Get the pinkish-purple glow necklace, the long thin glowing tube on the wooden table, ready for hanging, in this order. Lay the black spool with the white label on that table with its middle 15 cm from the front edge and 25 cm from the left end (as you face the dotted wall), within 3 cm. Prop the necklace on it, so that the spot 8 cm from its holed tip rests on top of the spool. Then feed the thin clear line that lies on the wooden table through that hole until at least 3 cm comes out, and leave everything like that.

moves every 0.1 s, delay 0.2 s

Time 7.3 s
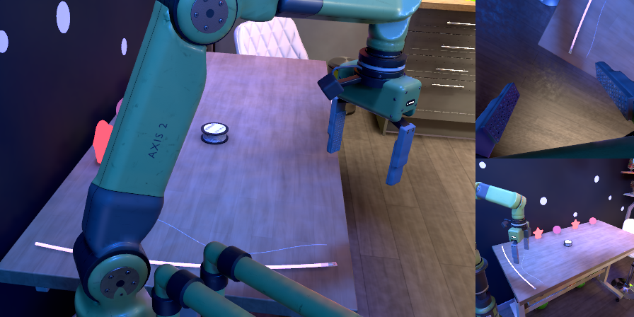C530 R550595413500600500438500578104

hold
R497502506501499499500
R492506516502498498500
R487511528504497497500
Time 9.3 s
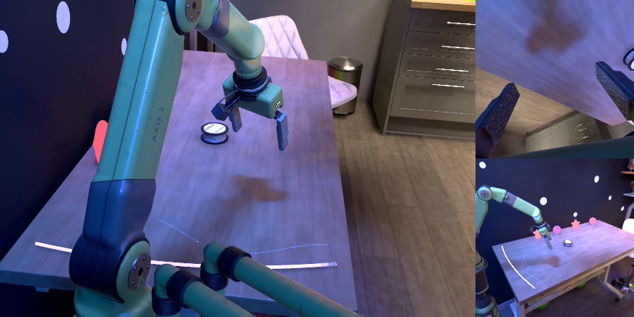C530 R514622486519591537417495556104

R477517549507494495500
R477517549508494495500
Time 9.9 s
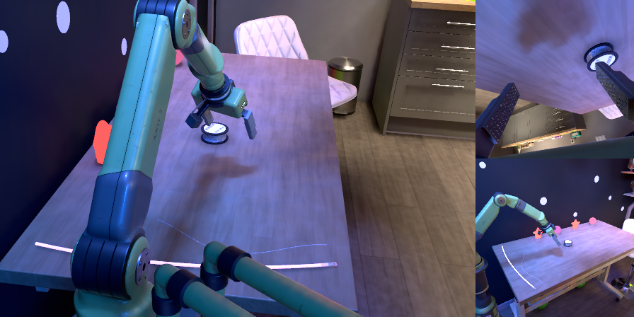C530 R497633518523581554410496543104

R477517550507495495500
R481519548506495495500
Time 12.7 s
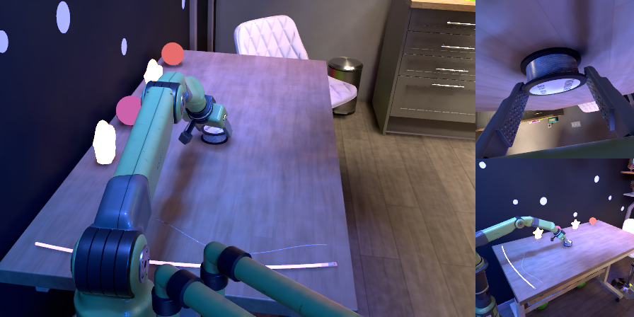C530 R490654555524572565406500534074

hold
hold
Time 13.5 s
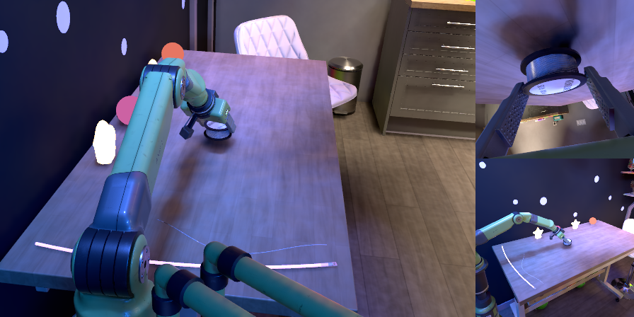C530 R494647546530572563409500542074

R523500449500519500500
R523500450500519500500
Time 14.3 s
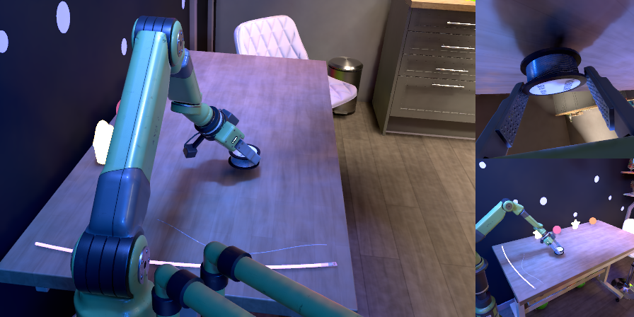C530 R511647509556572541441500580074

R521501449500519500500
R521501449499519500500
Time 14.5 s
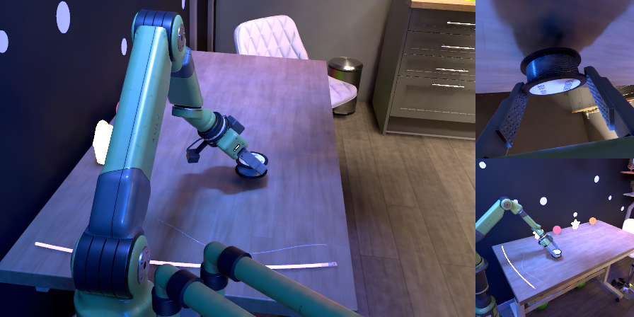C530 R517647496562572532455499589074

R520501449499519500500
R519501452499518500500
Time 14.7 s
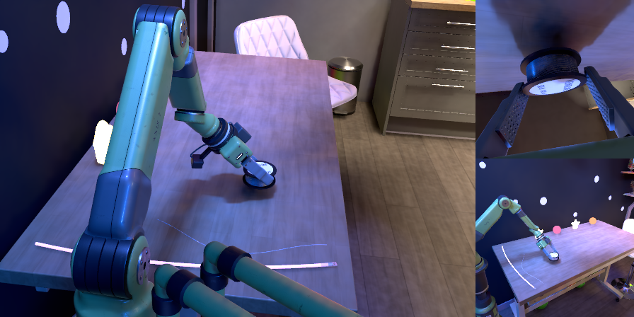C530 R521647485565572523467499594074

R515506462500514500500
R511513472500510500500
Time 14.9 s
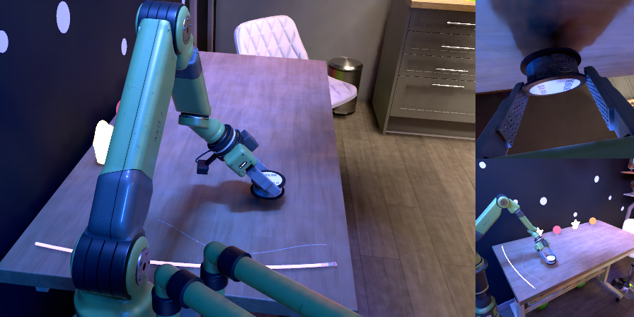C530 R525647475568572514479500598074

R505517485500506499500
R502517493
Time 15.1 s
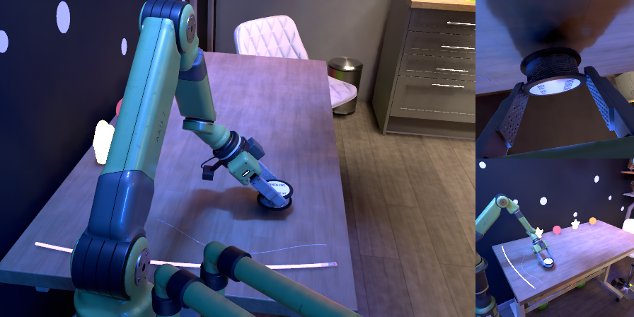C530 R528649469569572509487500599074

R500511499
R500504500
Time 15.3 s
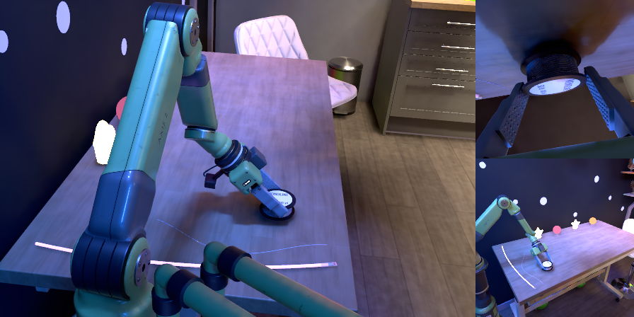C530 R528652468569572508489500599074

R500500501500500501500
hold
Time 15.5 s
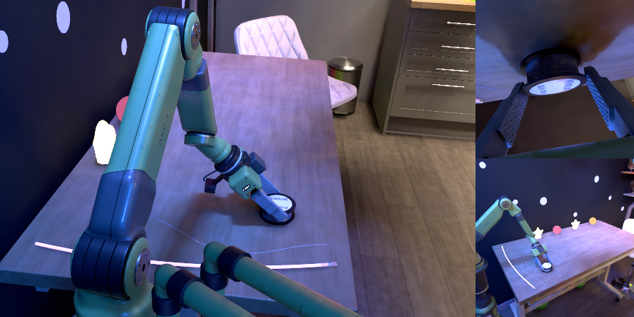C530 R528654467570571507489500599074

hold
hold
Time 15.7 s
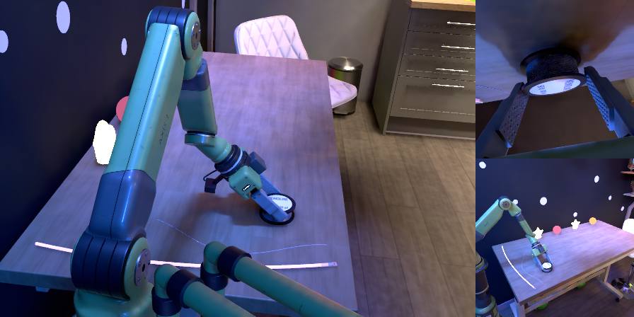C530 R528654467569572507489500599074

R500501500500500500518
hold
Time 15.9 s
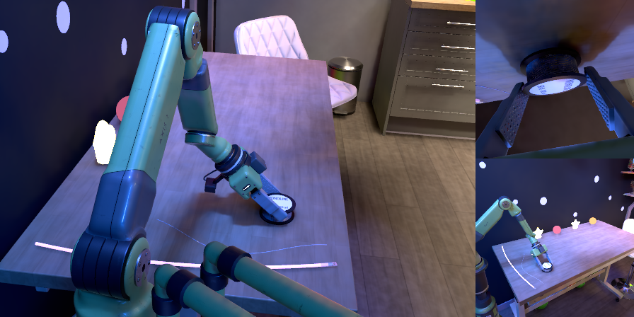C530 R528654467569572507489500599074

hold
hold
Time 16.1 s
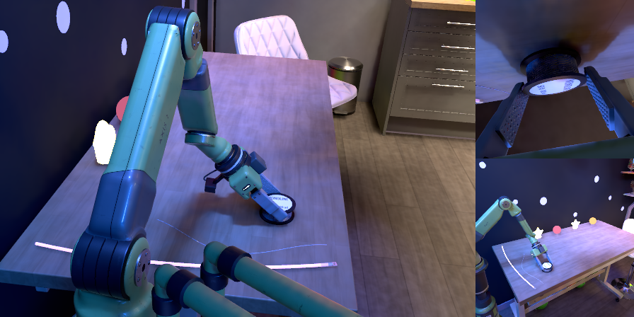C530 R528654467569572507490500599077

hold
hold
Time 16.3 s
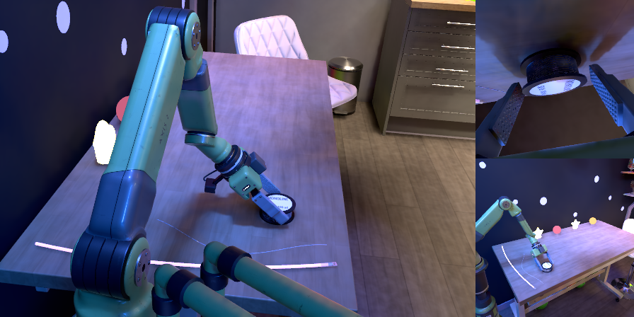C530 R528654467569572507489500599092

R498494500
R494485500
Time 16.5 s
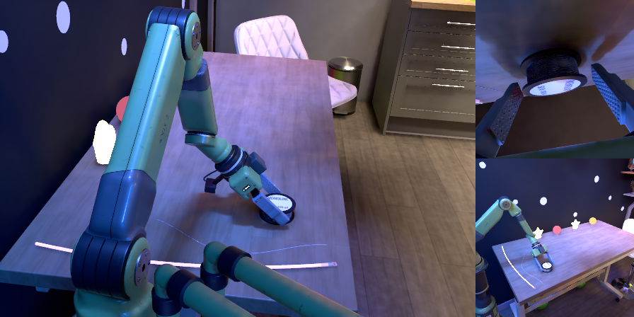C530 R528654467569572507489500599092

R493480494500500502492
R494481485499500507500
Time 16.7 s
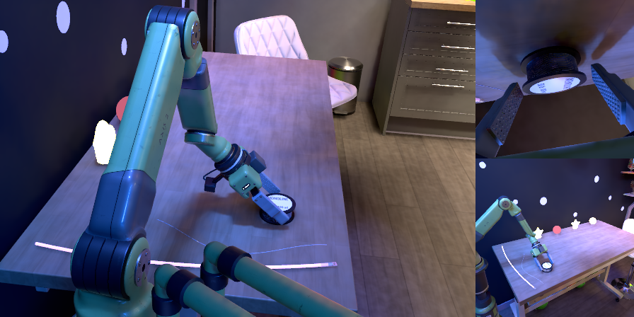C530 R527652467569572507489500599092

R498489476499500512482
R502500470498500516500
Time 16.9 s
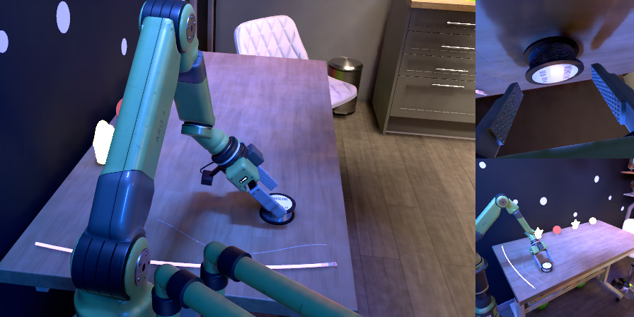C530 R526648465566575507489500599085

R505509465498500518488
R506511465498500519500
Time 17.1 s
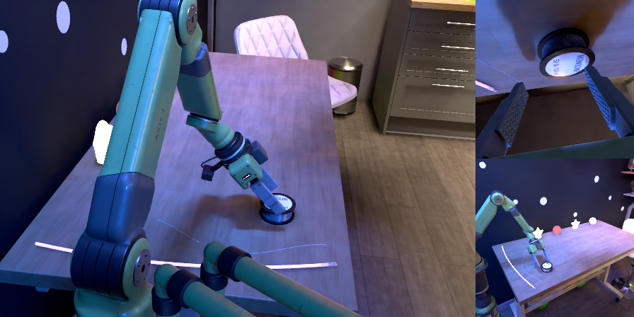C530 R526647461560580507489500599074

R505510465498500519486
R505509467498500518500
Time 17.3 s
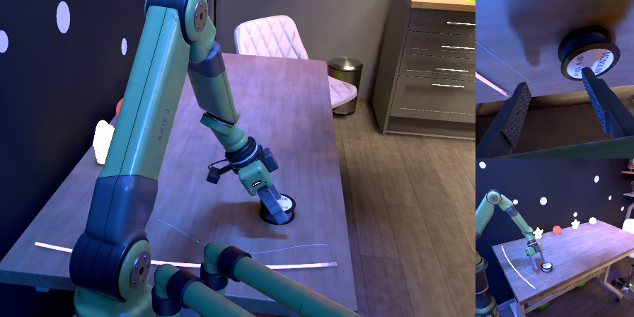C530 R528649451546589505489500599064

R505509466498500518486
R505509466498500518500
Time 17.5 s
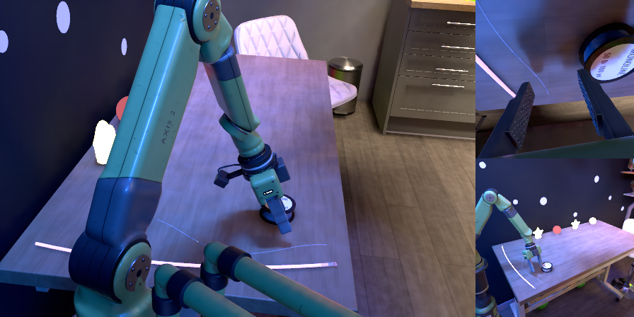C530 R529651445535594504489500599053

R504508467498500518488
R503508469498500517500
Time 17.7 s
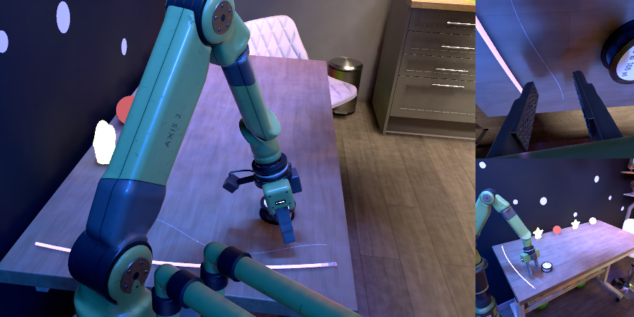C530 R530653438523597502489500599043

R502507474499500514494
R502505480499499511500
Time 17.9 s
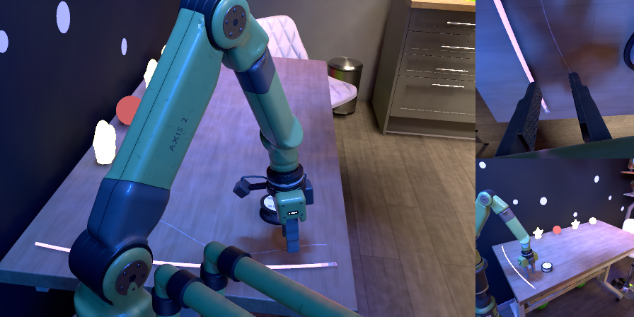C530 R531654431511599501490500599034

R501502489499499506500
R500501495
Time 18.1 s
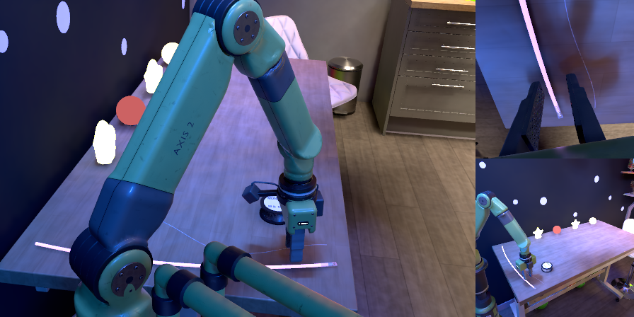C530 R531655428504600501490499599030

hold
R500500500500500500500
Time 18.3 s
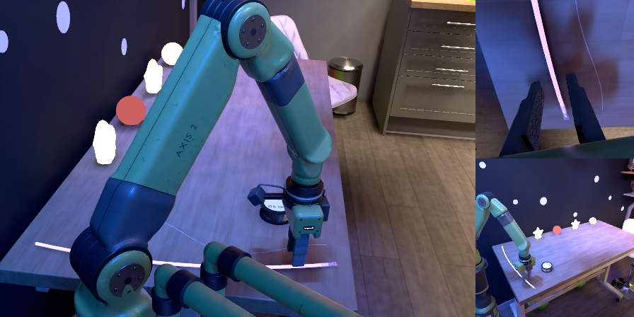C530 R532656426500600500489500599030

hold
hold
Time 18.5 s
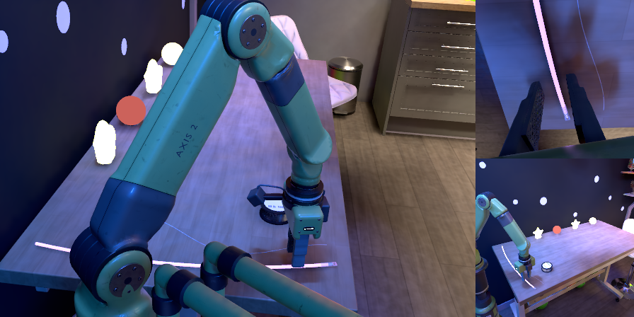C530 R532656426500600500489500599030

R502507500500500500489
R503513500500501500485
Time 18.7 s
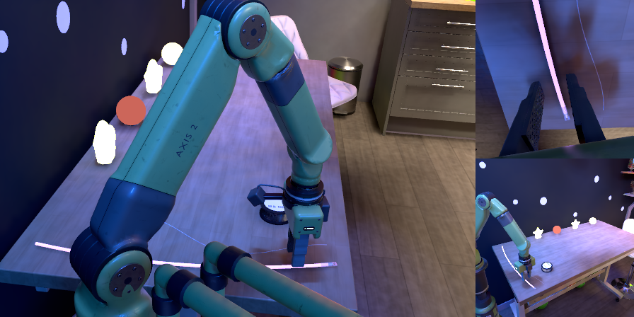C530 R532656426500600500489500599030

R502515500
R501512501
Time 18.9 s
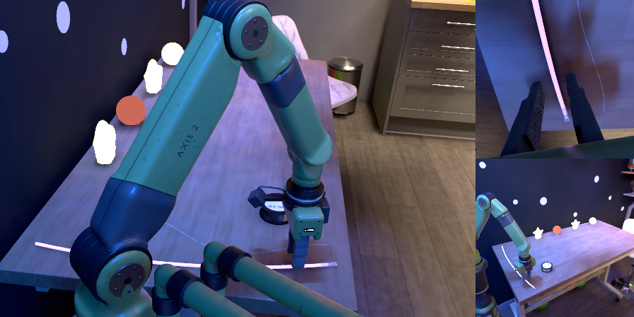C530 R532658426500600500490500599018

R500510500
R500509500
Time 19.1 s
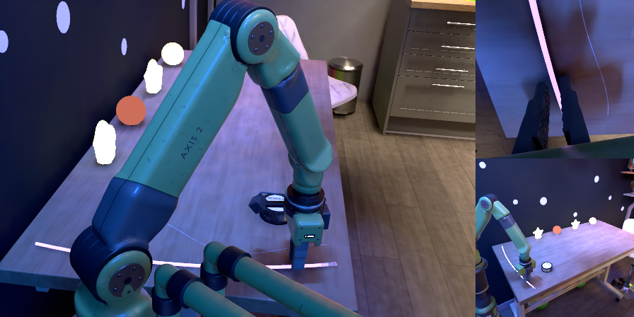C530 R532661426500600500490500600015

hold
R500504500500500500493
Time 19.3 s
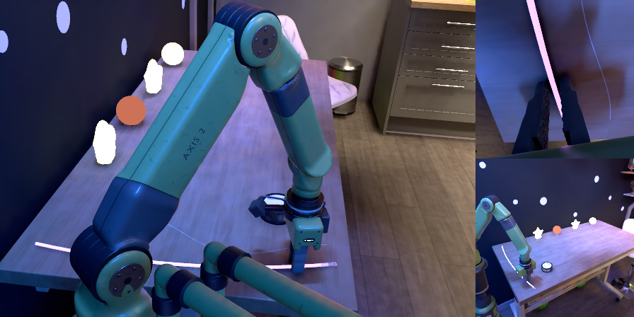C530 R532662426500600500490500600015

R500504500500500500493
R500504500500500500493
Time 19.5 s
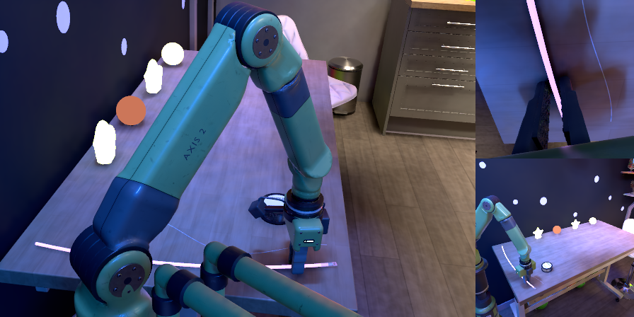C530 R532662426500600500490500600015

R500502500500500500493
R500502500
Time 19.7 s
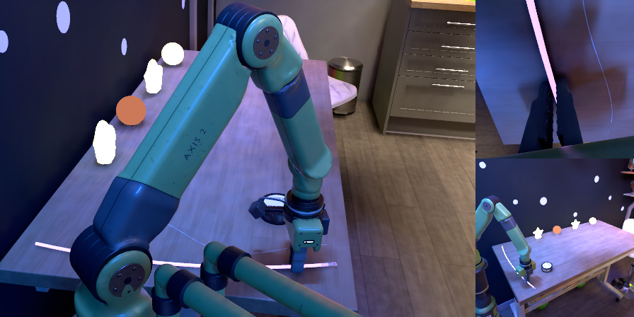C530 R532663426500600500490500600006

hold
hold
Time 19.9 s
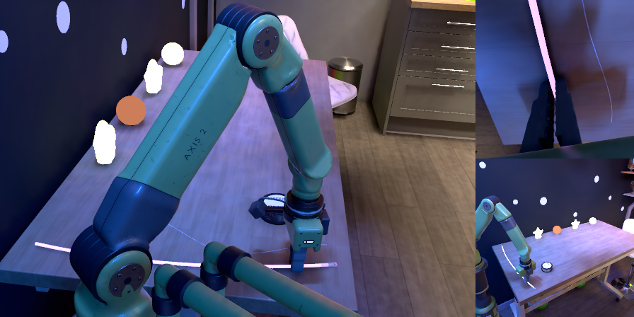C530 R532663426500600500490500600005

hold
R499492505500498498500
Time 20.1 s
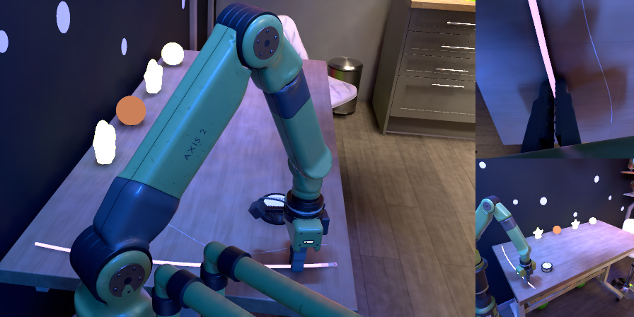C530 R532663426500600500490500600005

R498482512501497497500
R495474524501494495500
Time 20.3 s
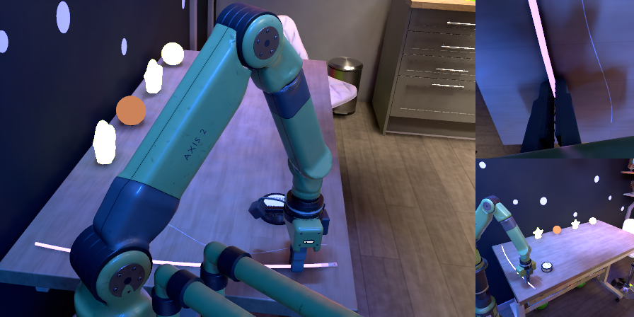C530 R532662426501600500489500599005

R492473535501492495500
R489481545501489495500
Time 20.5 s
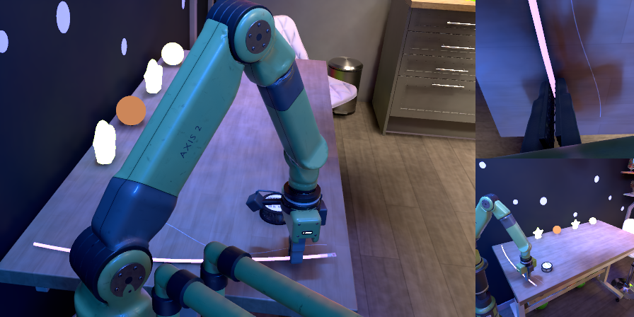C530 R531657431504600501486500599005

R486491549501488497500
R485497552501487498500
